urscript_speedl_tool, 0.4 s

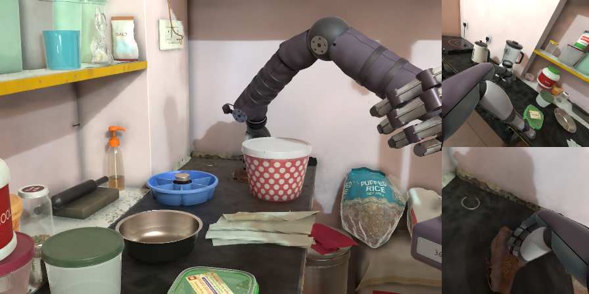R 80 410 1483, -22 97 -9, 39 17 91, 0, tips 15 40 138, 21 48 140, 4 47 140, -12 47 136, -28 49 121. L 205 74 482, -55 54 64, 77 4 63, 114, tips 15 24 137, 21 -109 141, 4 -109 141, -13 -110 136, -28 -111 118. Camera 439, 0 23 97, 100 0 0

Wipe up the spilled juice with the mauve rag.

speedl(in_tool([-0.002, 0.000, 0.015, 0.00, 0.00, 0.00]), a=5) # right
rq_move(255) # right
set_thumb([0.004, 0.036, -0.025]) # right
set_index([-0.003, -0.023, -0.013]) # right
set_middle([0.001, -0.011, -0.008]) # right
set_ring([0.000, -0.010, 0.000]) # right
set_little([0.000, -0.011, 0.000]) # right
speedl(in_tool([0.000, 0.000, 0.000, 0.00, 0.00, 0.00]), a=5) # left
rq_move(0) # left
set_thumb([0.000, 0.000, 0.000]) # left
set_index([0.000, 0.000, 0.000]) # left
set_middle([0.000, 0.000, 0.000]) # left
set_ring([0.000, 0.000, 0.000]) # left
set_little([0.000, 0.000, 0.000]) # left
